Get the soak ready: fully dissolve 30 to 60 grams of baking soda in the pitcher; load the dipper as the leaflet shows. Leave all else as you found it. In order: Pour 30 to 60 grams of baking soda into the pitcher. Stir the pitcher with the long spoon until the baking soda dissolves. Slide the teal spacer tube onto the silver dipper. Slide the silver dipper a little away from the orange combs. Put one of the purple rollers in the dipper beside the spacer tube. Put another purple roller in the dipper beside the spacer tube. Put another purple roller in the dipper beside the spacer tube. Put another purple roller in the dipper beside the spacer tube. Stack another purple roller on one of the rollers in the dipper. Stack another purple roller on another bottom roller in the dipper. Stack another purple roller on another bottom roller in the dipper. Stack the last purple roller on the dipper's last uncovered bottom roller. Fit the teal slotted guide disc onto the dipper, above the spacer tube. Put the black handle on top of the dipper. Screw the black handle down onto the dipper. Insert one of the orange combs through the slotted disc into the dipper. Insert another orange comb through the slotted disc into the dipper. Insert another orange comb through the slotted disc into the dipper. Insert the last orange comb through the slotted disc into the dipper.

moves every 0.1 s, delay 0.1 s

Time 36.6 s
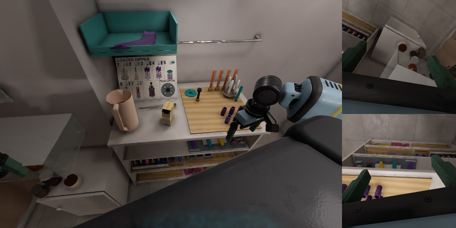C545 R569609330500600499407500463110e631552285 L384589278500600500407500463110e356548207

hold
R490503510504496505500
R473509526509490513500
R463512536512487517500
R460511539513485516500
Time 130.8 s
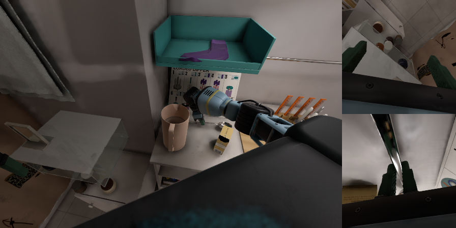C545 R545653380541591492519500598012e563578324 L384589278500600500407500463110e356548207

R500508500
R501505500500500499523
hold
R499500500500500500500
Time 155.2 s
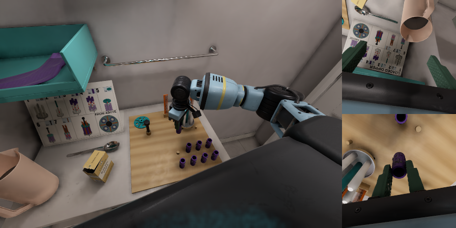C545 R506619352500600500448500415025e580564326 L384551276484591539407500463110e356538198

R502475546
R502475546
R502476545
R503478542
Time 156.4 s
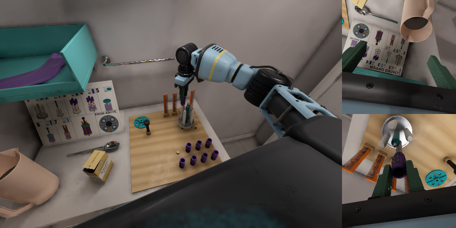C545 R513604385500600500447500415025e568553331 L384551277485591539407500463110e356538198

R500506500
R501512500
R501518500
R500521501
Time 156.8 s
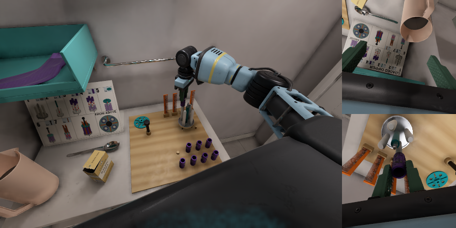C545 R513608385500600500447500415025e568555331 L384551277485591539407500463110e356538198

R500529500
R500534500
R500539500
R500539500
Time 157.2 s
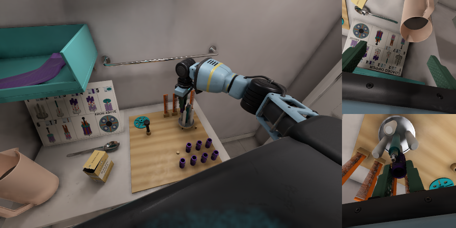C545 R513623385500600500447500415025e566561330 L384551277484591539407500463110e356538198

R500534500
R500526501
R500517500e496504499
R500509500500500500511e498500500
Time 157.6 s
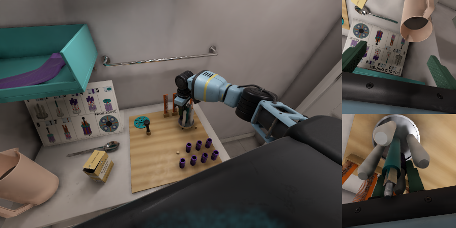C545 R513635385500600500447500415025e564566328 L384551277484591540407500463110e356538198

R500503500
hold
R500500500
hold
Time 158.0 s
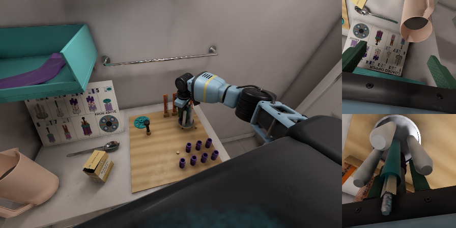C545 R513636385500600500447500415036e564566328 L384551277485591539407500463110e356538198

hold
R500477500
R500454499
R499448496500504500500
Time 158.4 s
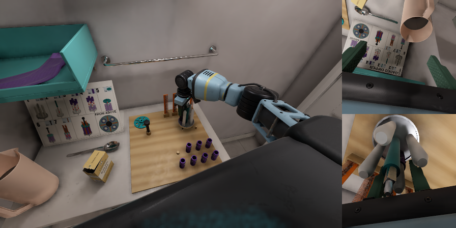C545 R513626385500600501447500415036e566562329 L384551276484591540407500463110e356538198

R497459488500509500509
R495473476500519500500
R492486465499528500500e518497497
R492498457499534500500
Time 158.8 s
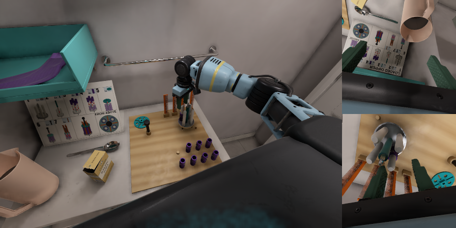C545 R511613375500600501426501432045e573558329 L384551277485591539407500463110e356538198

R493504454499538501500
R498511454499540501500
R505517456500542500500
R513524457500543500500
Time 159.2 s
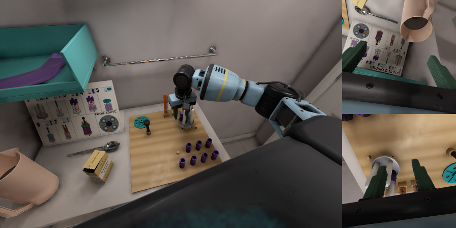C545 R509616357500600501403500478045e579562327 L384551277485591539407500463110e356538198

R518527459499542501500e527514485
R518529464499538501500e525513485
R515529470500533501500e520513486
R510524479500523500500
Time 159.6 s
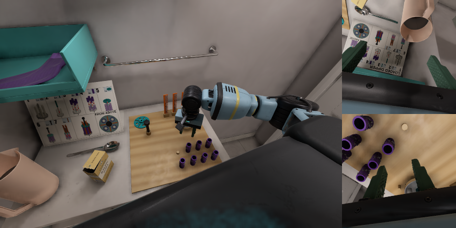C545 R517629339500600501409500542045e592570319 L384551276485591539407500463110e356538198

R506516488499513500500
R502509495
R501504499500501500500
hold
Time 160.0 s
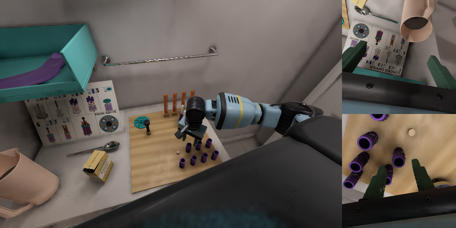C545 R519634336500600500415500552045e594572317 L384551276484591540407500463110e356538198

hold
R500507500
R500515500499501500500
R500518500
